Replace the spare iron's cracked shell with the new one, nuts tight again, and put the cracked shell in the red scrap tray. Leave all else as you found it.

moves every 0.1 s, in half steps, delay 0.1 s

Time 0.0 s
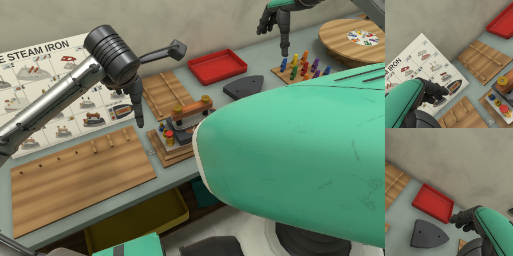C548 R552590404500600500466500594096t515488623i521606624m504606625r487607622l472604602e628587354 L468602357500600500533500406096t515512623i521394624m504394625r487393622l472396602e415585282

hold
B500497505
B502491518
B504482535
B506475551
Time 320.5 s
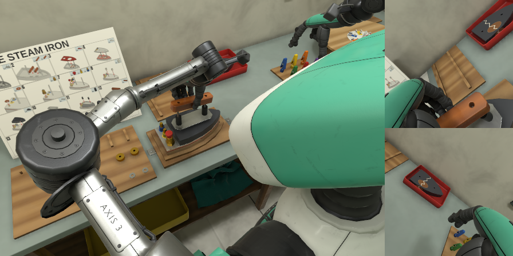C548 R582605413500600500453499588096t515488623i524606624m506606625r490540566l479540559e660590350 L500629388496600496544498410022t513473624i521435625m504436625r487436622l473439609e457572302

L496506499t502471490r500502499l500502499
L496496499
L496488499
L496480499e504486499
L496472499e504484495
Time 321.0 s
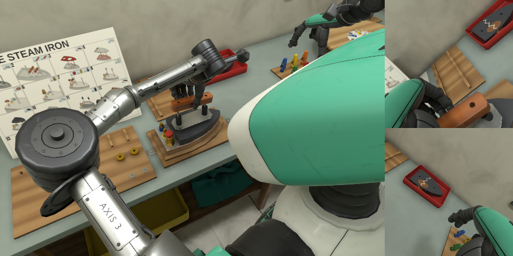C548 R582605414500600500453500588096t515488623i524606624m506606625r490540566l479540559e660590350 L500627388496600494544496410023t514473624i522435625m504436626r487436621l473438609e457572302

L498466499e506480496
L498474499t502471489l499502500e503492499
Le503492499
hold
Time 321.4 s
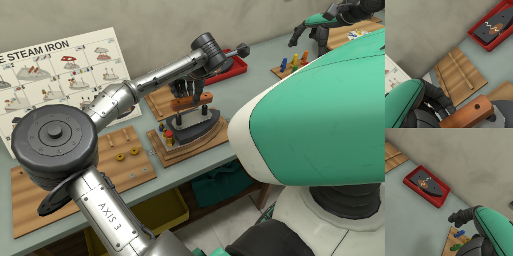C548 R582605414500600500453500588096t515488623i524606624m506606625r490540566l479540559e660590350 L500624388496600495544497410022t514472624i522435625m504435626r487435622l472440609e458570301

hold
L499500497
L498508499499498502500
L499516497
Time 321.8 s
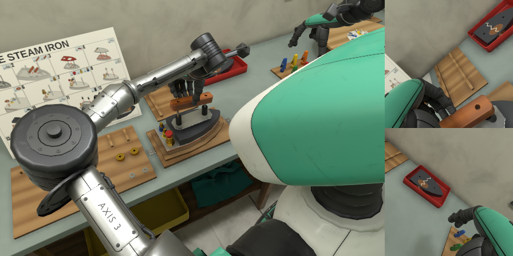C548 R582605413500600500453500588096t515488623i524606624m506606625r490540566l479540559e661589350 L499625388496600495545498411022t514472624i522435625m504435626r487435622l472440609e458570301

L499520497
L496518499
Lt504472490m500508497
L497504497
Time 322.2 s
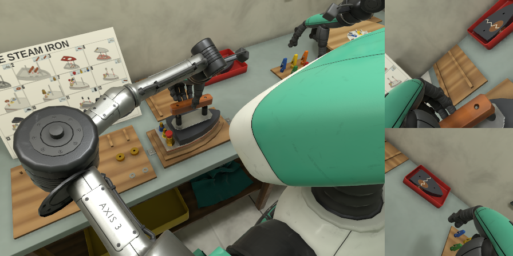C548 R582606413500600500453500588096t515488623i524606624m506606625r490540566l479540559e661589350 L499628388496600495545497411022t514472624i522435625m504435626r487435622l472440609e457571302

hold
L501502496
L503502497
L504502499
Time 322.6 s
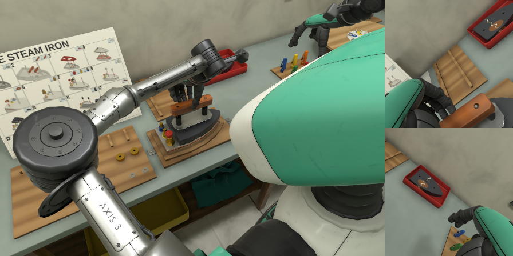C548 R582606413500600500453500588096t515488623i524606624m506606625r490540566l479540559e661589350 L499628387496600495545497411022t514472624i522435625m504434626r487435622l472440609e457571301

L504500501
L504500501
L503500503
L501500504
L497500503
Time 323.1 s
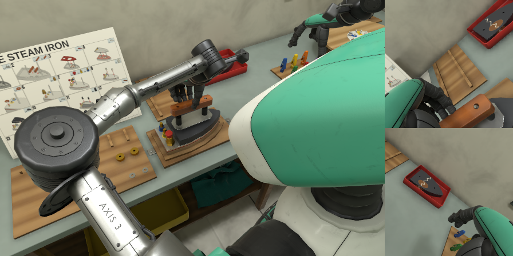C548 R582605413500600500453500588096t515488623i524606624m506606625r490540566l479540559e661589350 L499628388496600495545497411022t514472624i522435625m504435626r487435622l472440609e458571302

L497500501
L496500499
L497500497
L499500496
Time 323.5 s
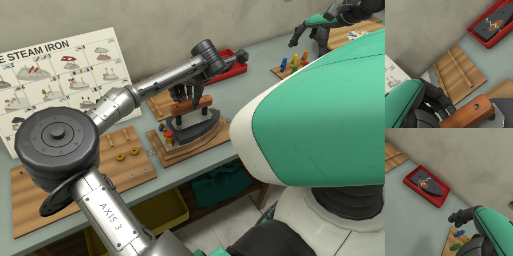C548 R582605413500600500453500588096t515488623i524606624m506606625r490540566l479540559e661589350 L499628388496600495545497411022t514472624i522435625m504435626r487435622l472440609e457572302

L501500496
L503500497
L504500499
L504500501
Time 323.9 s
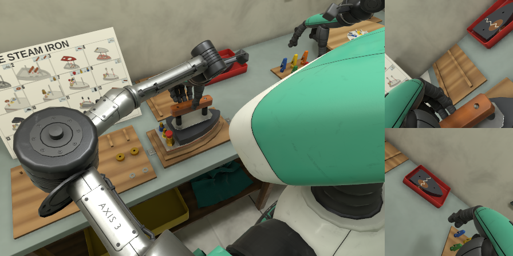C548 R582606413500600500453500588096t515488623i524606624m506606625r490540566l479540559e661589350 L499628387496600495545497411022t514472624i522435625m504434626r487435622l472440609e457571302

L504500501t505472490i499515496m500509497
L503500503
L501502504
L499502504
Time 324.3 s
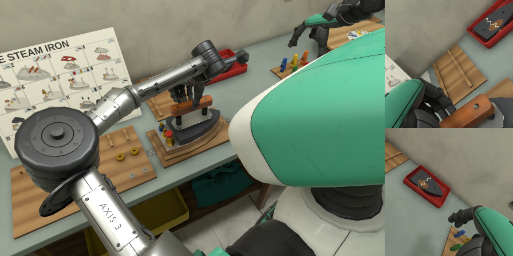C548 R582605413500600500453500588096t515488623i524606624m506606625r490540566l479540559e660589350 L499629388496600495545497411022t514472624i522435626m504435626r487435622l472440609e458572302

L500504500
L501506498
hold
hold
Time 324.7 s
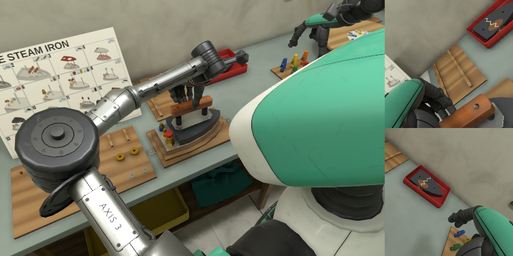C548 R582605413500600500453500588096t515488623i524606624m506606625r490540566l479540559e661589350 L499629388496600495545497411022t514472624i522435626m504435626r487435622l472440609e457572302

hold
L500496500
L500490500
L500486500
L500482500
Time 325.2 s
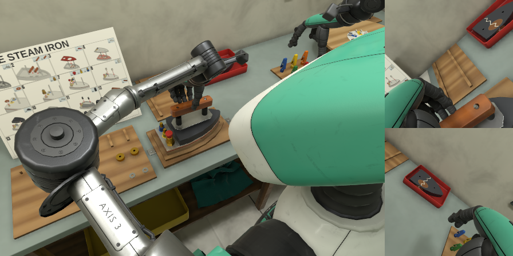C548 R582606413500600500453500588096t515488623i524606624m506606625r490540566l479540559e661589350 L499628388496600494545497411022t515472624i522435626m504434626r487435622l472440609e457572302

L500484500
hold
Lt500489496i499509497m500506498r501502500l501498500
L500502500t500494497i499509497m500503499
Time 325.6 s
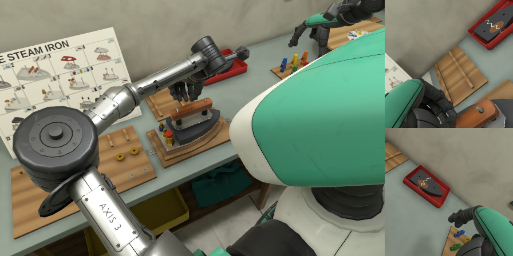C548 R582605413500600500453499588096t515488623i524606624m506606625r490540566l479540559e661589350 L499626388496600495545497411000t517452618i521443624m504444623r487438621l472440609e458571302

Lt498515506i500496502m500496502r500501501l500497500
Lm500494503
L501500498499498502500
L500502500499498504500
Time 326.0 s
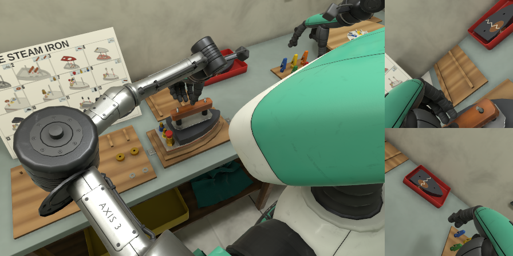C548 R582605413500600500453500588096t515488623i524606624m506606625r490540566l479540559e661589350 L499627388495600494545497411010t515465624i521440625m504440625r488439622l473437609e458571302

hold
L500500500
hold
L500490500
L500476500
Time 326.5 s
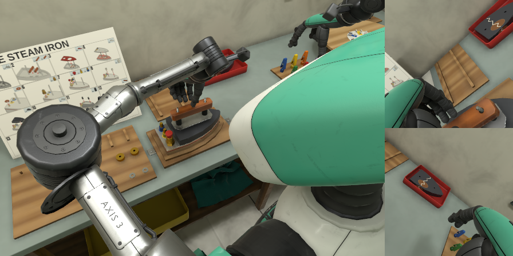C548 R582605413500600500453500588096t515488623i524606624m506606625r490540566l479540559e661589350 L499626388494600494546497411012t515467624i521440626m504440625r487439622l472437609e458571302

L500460500
L501446498
L501446498
L500454500
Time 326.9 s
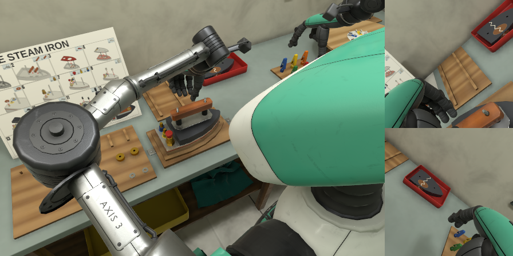C548 R582605413500600500453500588096t515488623i524606624m506606625r490540566l479540559e661589350 L499618388494600494546498411012t515467624i521440626m504440625r487439622l472437609e459568301

L500472500
hold
hold
hold
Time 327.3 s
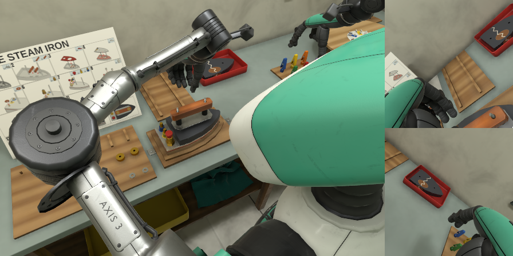C548 R582605413500600500453500588096t515488623i524606624m506606625r490540566l479540559e661589350 L499613388494600494546497411012t515467624i521440626m504440625r487439622l472437609e459566301

hold
hold
hold
L498500499
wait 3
Lt500502501i500497501m500501499
Lt500512502i499485503m501509492r500504497l501501500
Lt500528502i497469502m501518474r502519481l504513493
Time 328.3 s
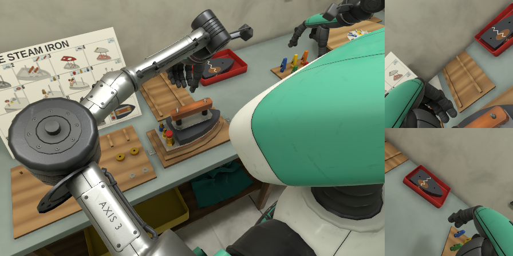C548 R582605413500600500453500588096t515488623i524606624m506606625r490540566l479540559e661589350 L499613388494600494546497411014t515468625i521438626m504440625r487439622l472437609e459567301

Lt500538499i496464498m502514460r503523460l508525475
Lt500532497i495470495m501505461r502513455l506522461
Lt501520496m501499476r501501469l503510463
Lt500509497m500500490r499496486
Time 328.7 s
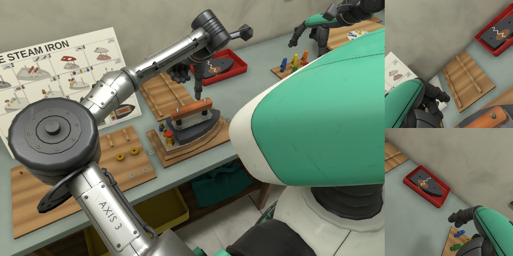C548 R582605413500600500453500588096t515488623i524606624m506606625r490540566l479540559e661589350 L499613388494600494546497411063t515506625i516400626m506456580r490462577l480463577e459567301

Lt500504499r500500494l499499490
Lr500501495
L499500497t500498501i500502501m500500499r500500498l500499497
L487502487t500498501r500500498l500500498e488496485
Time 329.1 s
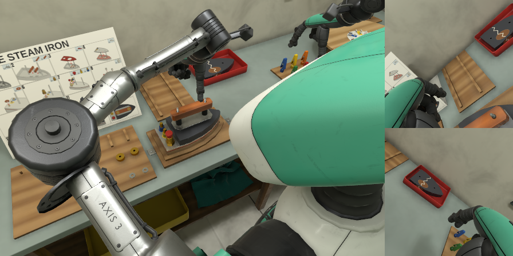C548 R582605413500600500453500588096t515488623i524606624m506606625r490540566l479540559e661589350 L499613388494600494546497411072t515512623i515395624m506457575r490460567l479462561e459567301

L474508476t500495501l500500499e476498473
L465510467501500498500t500497501i500503501l500500499e466502463
L464512464t500496501i500504501
L462512464503500499500t500496501i500505501
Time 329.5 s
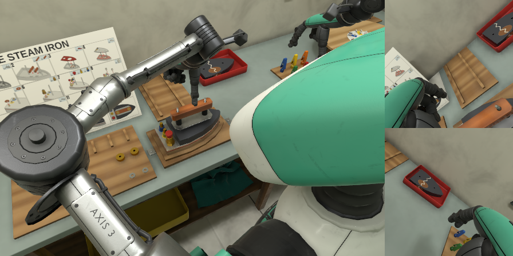C548 R582605413500600500453500588096t515488623i524606624m506606625r490540566l479540559e661589350 L493615382495600495546498411065t515508624i515399625m506456574r490460566l478461560e453567294

L461512465t500488502i500512502m500500498r500500498l501499498
L461512465501498498500t500498500i500503500m501500500r500500501l501500500
L464514464t500499499i500502499m500500501r500500501
L465518467t500502499i500499499m500500501
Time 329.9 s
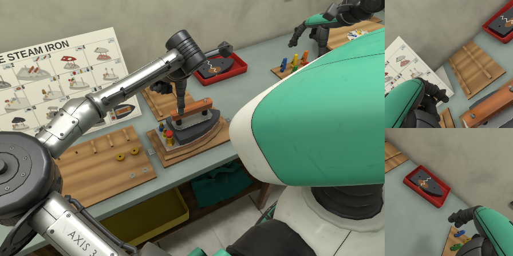C548 R582605413500600500453500588096t515488623i524606624m506606625r490540566l479540559e661589350 L486618376496600496546498411054t515501626i515407626m506456573r490460565l479461559e446570286

L464520469500500500500t500499499i500502499e476508458
L466524469t500497500i500504499
L468526470501500498500t500496499i500505497
L470530471t500496499i500505495
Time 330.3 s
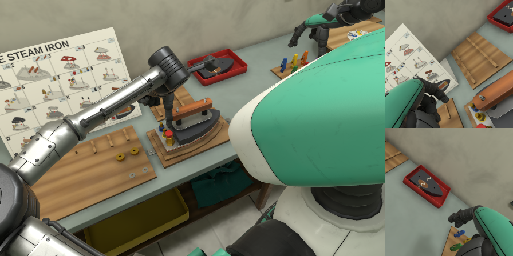C548 R582605413500600500453500588096t515488623i524606624m506606625r490540566l479540559e661589350 L479622369496600496546498411052t515500625i515409625m506456574r490460566l479461560e442572277

L469534472t500496497i500505492
L471536473503500499500t500494493
L473536474t500495493i500504493
L473536474t500497494i500503495
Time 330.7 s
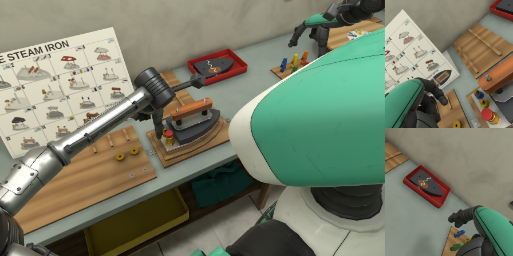C548 R582605413500600500453500588096t515488623i524606624m506606625r490540566l479540559e661589350 L473629363498600498546499411042t515493620i516416617m506456574r490460566l479461560e438577269

L473538474t500495491i500504493e490514467
L473536474500498500500t500495492i500503494
L473536474501498498500t500495493i500504496
L471538473t501495495i501504498
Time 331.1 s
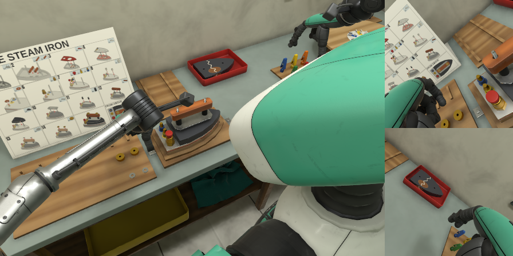C548 R582605413500600500453500588096t515488623i524606624m506606625r490540566l479540559e661589350 L467637358498600498547499412033t516487610i516421608m506456574r490460566l479461560e436581262

L471538473503500499500t501496497i501505499
L471536473t501495499
L473536474t500498500
L472536476t500493499i501506499m500500498r500500498l500500498
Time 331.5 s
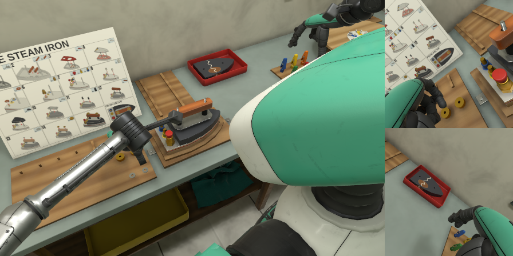C548 R582605413500600500453500588096t515488623i524606624m506606625r490540566l479540559e661589350 L460646352499600499547500412024t516481607i517426607m506456574r490460566l479461560e434586254

L474538476501500498500t500497500i500504501m501500500r500499500l499500500
L477538480t500497500i500504501m500500501r500500501l500500501
L483542481m500500501r500500501l500500501e499512478
L489544490t501498500e499510491
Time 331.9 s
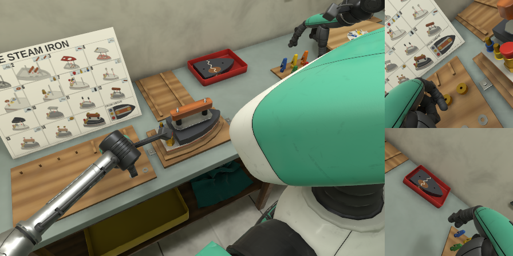C548 R582605413500600500453500588096t515488623i524606624m506606625r490540566l479540559e661589350 L456654348500600499547500412018t516477606i517431608m506456574r490460566l479461560e434589248

L496546494i501503499r500500499
L498532499i500500499
Lt500499500i500499500
L500500500
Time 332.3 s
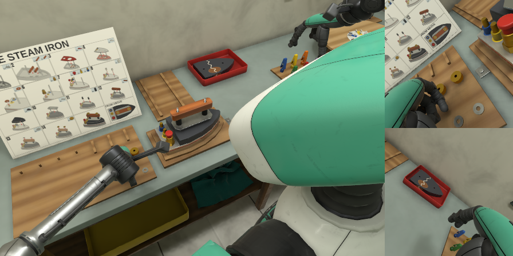C548 R582605413500600500453500588096t515488623i524606624m506606625r490540566l479540559e661589350 L455661347500600499547499412016t517475606i517432607m506456574r490460566l478461560e434591249

Li500500501r500500501
hold
L502510501
L503522503502498501500
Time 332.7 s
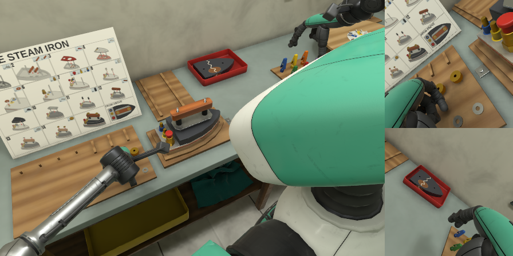C548 R582605413500600500453500588096t515488623i524606624m506606625r490540566l479540559e661589350 L455661347500600500547500412015t517475606i517432608m506456574r490460566l478461560e434592249

L503524503
L502518501
L501510498
hold
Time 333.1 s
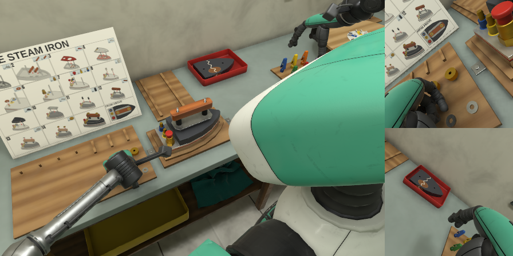C548 R582605413500600500453500588096t515488623i524606624m506606625r490540566l479540559e661589350 L456665348500600500548501412015t517475606i517432608m506456574r490460566l478461560e434593250

hold
Lt500498500i500503500
Lt500495500i500505500
hold
Li501505500
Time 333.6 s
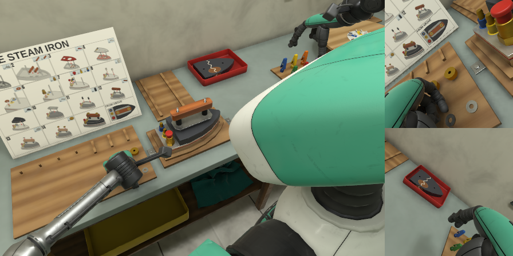C548 R582605413500600500453500588096t515488623i524606624m506606625r490540566l479540559e661589350 L456665348500600500548501412010t517471606i517435608m506456574r490460566l478461560e434593250

Li501505500
Lt500499500i500505500
Lt500498500i500505500
Lt500497500i500505500
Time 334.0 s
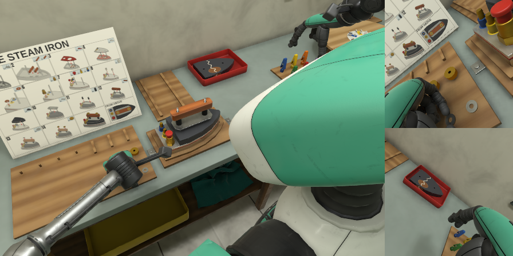C548 R582605413500600500453500588096t515488623i524606624m506606625r490540566l479540559e661589350 L456665348500600500548500412005t517468607i518441608m506457574r490460566l478461560e434593250

Lt501496500i501505500
Lt500500499i500501499
L500502500t501497498i501503498m500500498r500500498l501500498
Lt501497497i501504497m500500497r500500497
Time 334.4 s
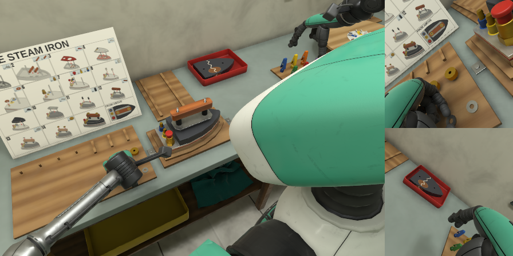C548 R582605413500600500453500588096t515488623i524606624m506606625r490540566l479540559e661589350 L456665348500600500548500412005t517469607i518441608m506456574r490460566l479461559e434593250

Lt501496498m500500497l501500497
Lm500500497r500500497
Lm500500497r500500497l500500497
Lm500500497r500500497
hold
